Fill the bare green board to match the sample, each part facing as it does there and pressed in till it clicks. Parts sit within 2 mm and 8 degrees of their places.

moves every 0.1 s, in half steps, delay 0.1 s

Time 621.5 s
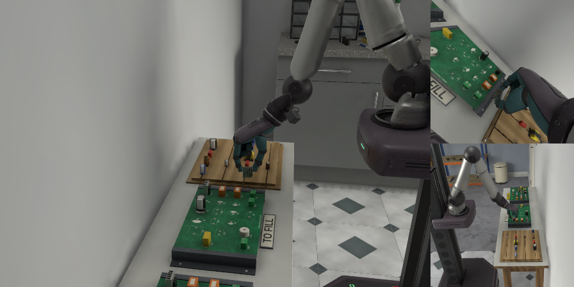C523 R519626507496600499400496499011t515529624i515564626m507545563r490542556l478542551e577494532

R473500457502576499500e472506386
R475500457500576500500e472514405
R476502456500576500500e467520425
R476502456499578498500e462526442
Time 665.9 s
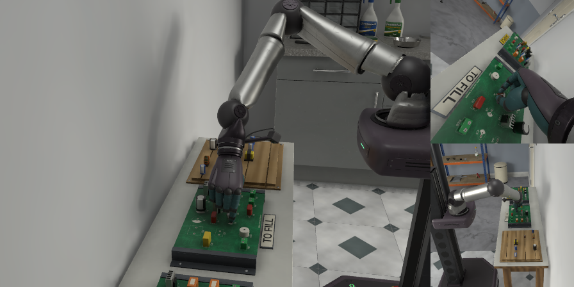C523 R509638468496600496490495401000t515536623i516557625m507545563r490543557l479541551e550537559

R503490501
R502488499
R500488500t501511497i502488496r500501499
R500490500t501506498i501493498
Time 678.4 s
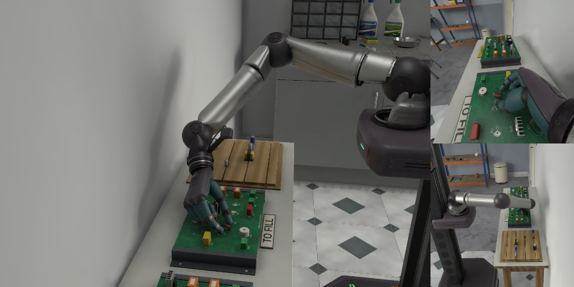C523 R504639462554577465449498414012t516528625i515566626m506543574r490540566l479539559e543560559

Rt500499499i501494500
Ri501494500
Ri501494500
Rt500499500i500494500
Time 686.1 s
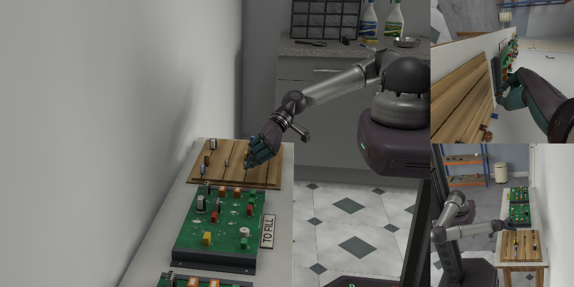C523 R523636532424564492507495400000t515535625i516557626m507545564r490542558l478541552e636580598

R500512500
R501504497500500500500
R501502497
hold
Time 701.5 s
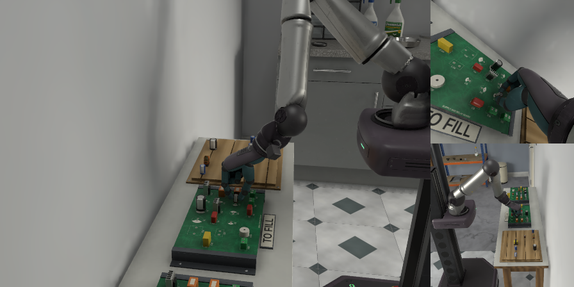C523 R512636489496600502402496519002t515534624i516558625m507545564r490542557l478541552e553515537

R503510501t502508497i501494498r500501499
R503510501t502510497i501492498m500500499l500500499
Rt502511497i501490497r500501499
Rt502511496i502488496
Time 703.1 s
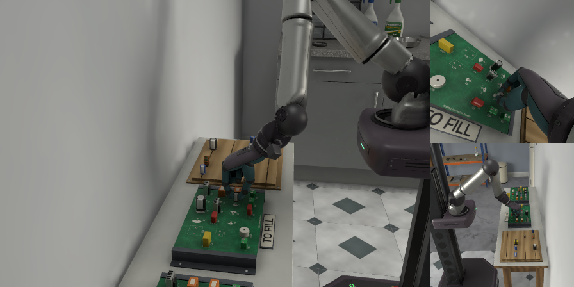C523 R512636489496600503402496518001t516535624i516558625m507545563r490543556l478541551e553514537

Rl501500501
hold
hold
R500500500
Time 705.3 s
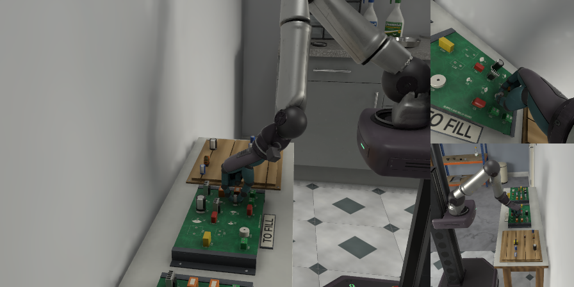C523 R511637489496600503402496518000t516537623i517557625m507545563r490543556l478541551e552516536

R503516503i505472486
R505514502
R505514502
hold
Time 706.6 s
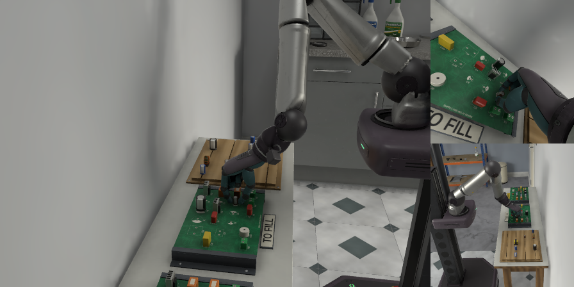C523 R512639489496600503402496519004t516534623i516561625m507545563r490543556l478541551e551517536

R502474506
R500462526498498501500e540466522
R497456554498494501500t500497500i500503500m500500502r500499502l500499501e559456540
R496464587498490501500t500496501m500499505l500499503e572458560
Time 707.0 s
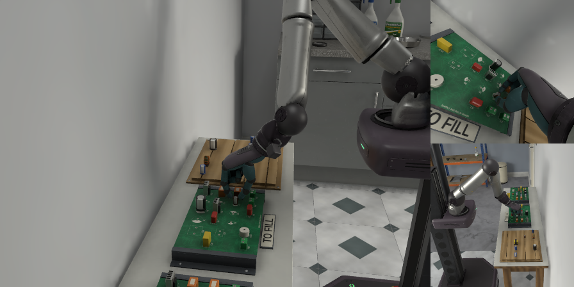C523 R512635491496600502402496518005t516533623i516561625m507545563r490543556l478541551e553514537

R494476612500486500500t499496501i499503500m500499504r500498506e577464571
R492488628500484500500i499502500m499499506r500499504l501499505e577476578
R493494634499482498500t500498500i500501500m499500504e576484580
R494498638497482499500t500499500m500501504r500500502l500500503e575492578
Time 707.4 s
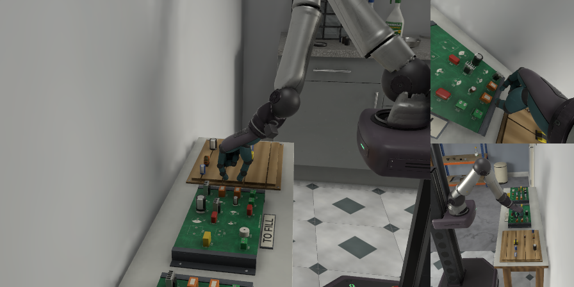C523 R510631508496600502401496511010t515529624i515565625m506543569r490541562l478540556e565508547

R494498638498482501500m500500502r500500502l500500502e575500577
R494500638498484501500m500500502r500500502e571506574
R493502636500484500500m500500502r500500502l501500501e568514571
R494506627500484500500m500500502r500500502l501500501
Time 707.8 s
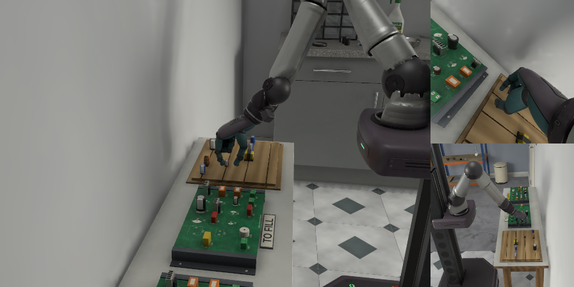C523 R509631530496600500400496501012t515528624i515566625m506543572r490541564l478539558e577507560

R494512612500486500500
R495516583500490500500
R497520554500494500500
R499516527
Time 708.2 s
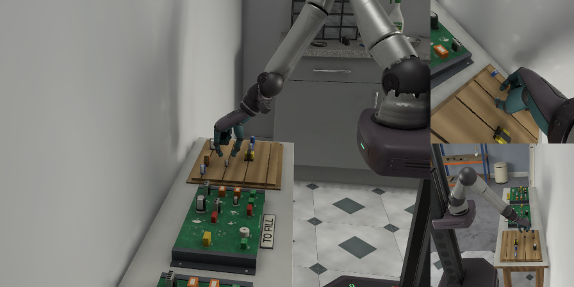C523 R507633547496600500400496493012t515528624i515566625m506543574r490541565l479539559e585511570

R501510513
R502504504
hold
hold
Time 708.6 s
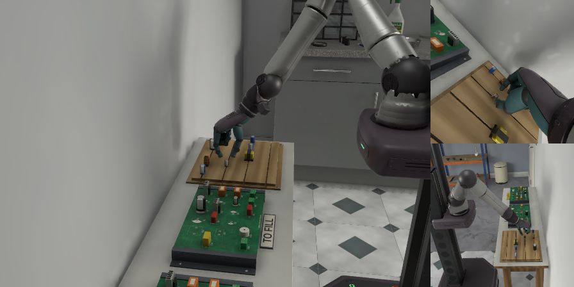C523 R507635549496600500400496493011t515528624i515566625m506543574r490541565l479539559e586513572

hold
hold
hold
R501500497
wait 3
R502506499500502500500
R502516499500504500500
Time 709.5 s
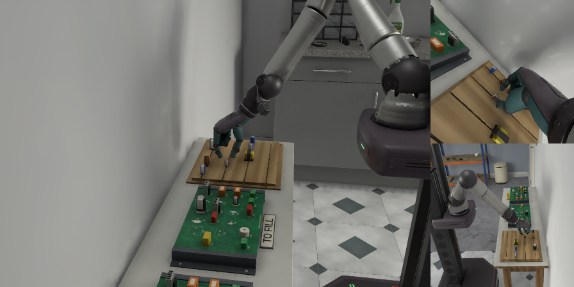C523 R507635549496600500400496493011t515528624i515566625m506543574r490541565l479539559e586514573

R502522499
R502524499t500504500i500496500
R502520499
R502514499t500504500i500496500
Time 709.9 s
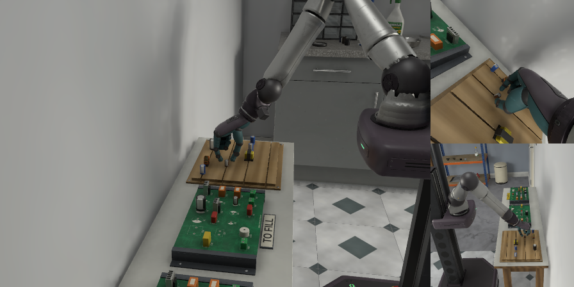C523 R507639549497600500400497494009t515530624i515564625m506543574r490541565l479539559e584516574

Rt500503500i500495500
Rt500503500i500495500
Rt500503500i501495500
Rt500499500i500499500
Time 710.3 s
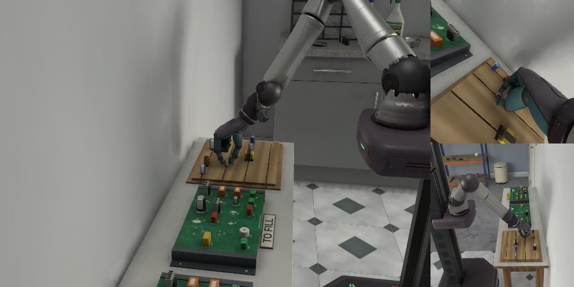C523 R507640549497600500400497494003t515533624i516559626m506543574r490541565l479539559e584518575

Rt500505498i501494498m500500499
Rt501512496i502488495m500500497r500500497l500500497
R502492499t502516495i503486494
R502480499m500500497r500500497
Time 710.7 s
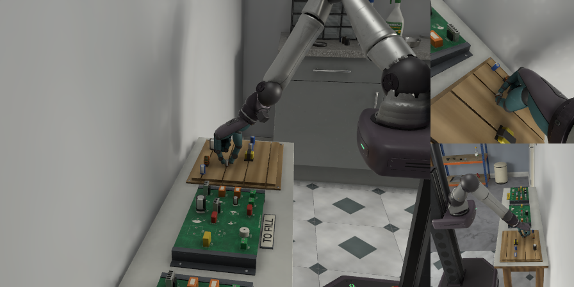C523 R507640549497600500400497494001t515534624i516557625m506543572r490541564l479540558e584518575

R502458488i502487495m500500497r500500497l501501498
R501436473m500500497l501501498
R502432440m500500497r500500497l500501498
R502448403e482444427
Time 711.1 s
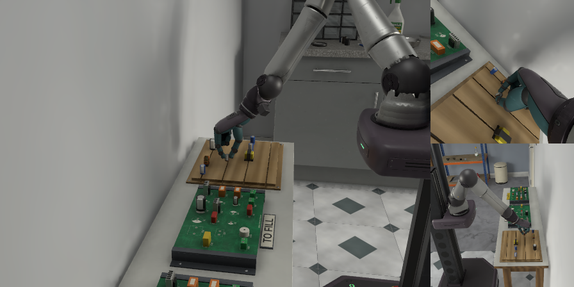C523 R507633547496600500400496494001t515535624i517557625m506544568r490541560l479540555e585513571

R503470372m500500497r500501497l500500498
R503486357
R505494350m500500497r500501498l500501498
R505498350501498502500e436494428
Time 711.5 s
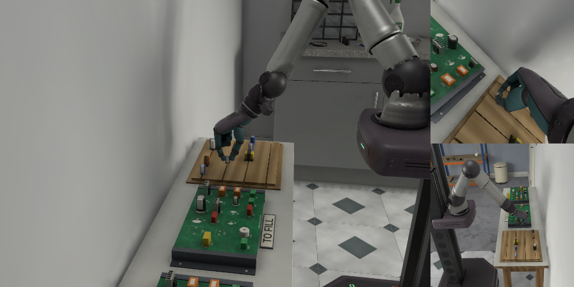C523 R507628527497600500400497494001t515535624i517557625m507544565r490542557l479541553e580505559

R506498347e434502428
R505498350m500501499r499501499l500500499
R506500347
R505500350500498500500
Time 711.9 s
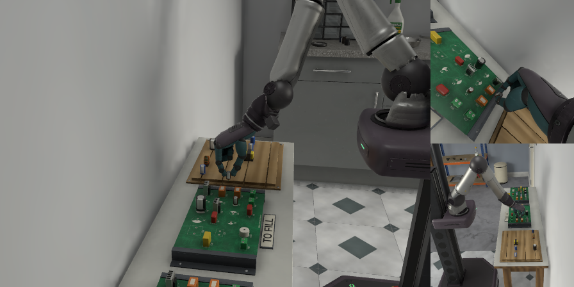C523 R507628502496600500400496494001t515535624i517557625m507544563r490542556l478542551e570505547

R505502352e439518415
R505504356e441526419
R504510374
R504518403
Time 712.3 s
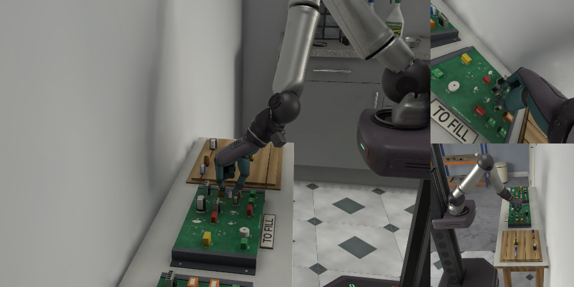C523 R508629479496600500400496493001t515535624i517557625m507545563r490543556l478542551e559507533

R504524439
R504524470
R502518488
R501514497
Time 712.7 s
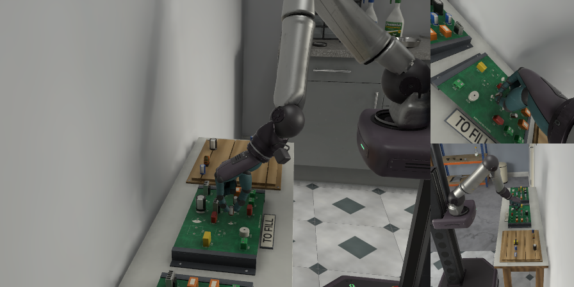C523 R508633468496600500400496493001t515535624i517557625m507545563r490543556l478542551e552512526

R500510500
R503508501
hold
Rt503514495
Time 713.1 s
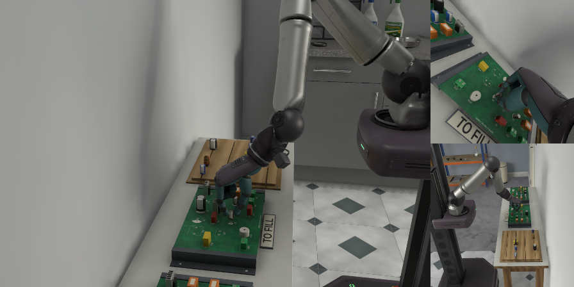C523 R508635468496600500400496493001t515535624i517557625m507545563r490543556l478542551e551514525

hold
hold
hold
R501498502
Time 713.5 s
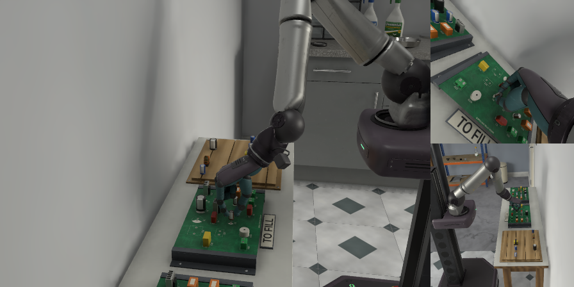C523 R508635468496600500400496493001t516535624i517557625m507545563r490543556l478542551e550514525

R502498504
hold
R502498504
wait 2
R501500502500498500500
R502502504
R502506504
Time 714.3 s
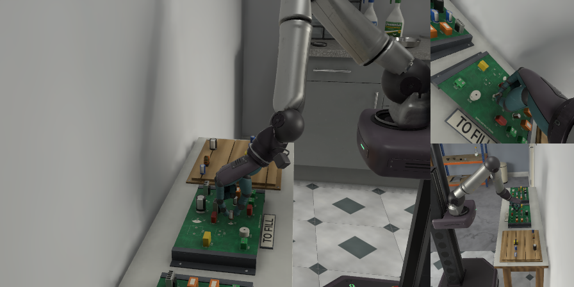C523 R508635468496600500400496493001t516535624i517557625m507545563r490543556l478542551e550514525

R503508503
R503508501
R503508501
hold
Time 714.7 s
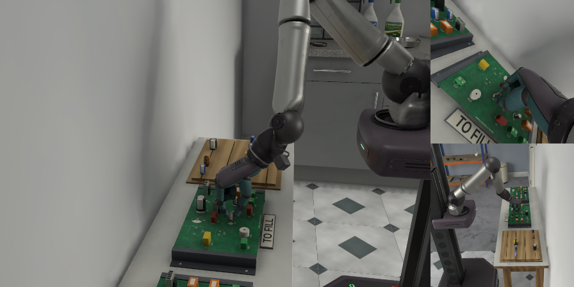C523 R508636469496600500400496492001t516535624i517557625m507545563r490543556l478542551e550515526

R503504501
hold
hold
R503504501t502522492i503479491
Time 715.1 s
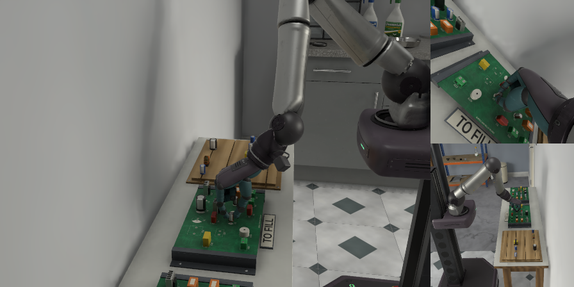C523 R508636469496600500400496492001t516535624i517557625m507545563r490543556l478542551e549515526

Rt503528488i505473487
R503508501t503528487i503472486
R503512503i503471485
R503514503i505472486
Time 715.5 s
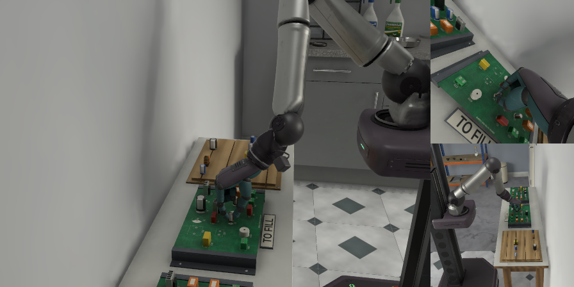C523 R508637468496600500400496492000t516536623i517557625m507545563r490543556l478542551e549516526

R503516503
hold
R503514503
hold
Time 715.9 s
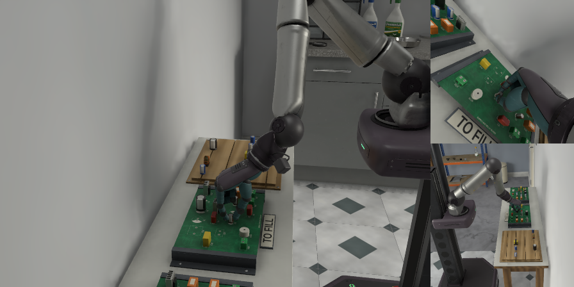C523 R508638468496600500400496492000t516537623i516557625m507545563r490543556l478542551e548517526

hold
R503504503t503520492i504478490
R503500503t501507498i501492498
R505498502t500499500i500501500
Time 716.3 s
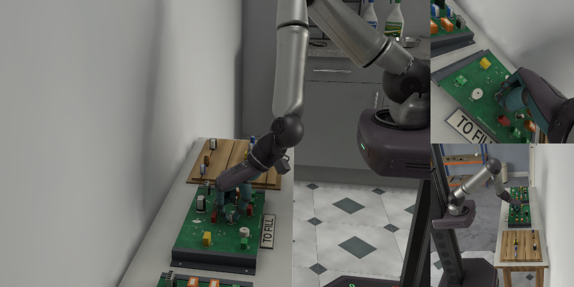C523 R508638468496600500400496492000t516536623i516557625m507545563r490543556l478542551e548517525

Rt500497500i499503500
Rt500497500
Ri500502500
hold
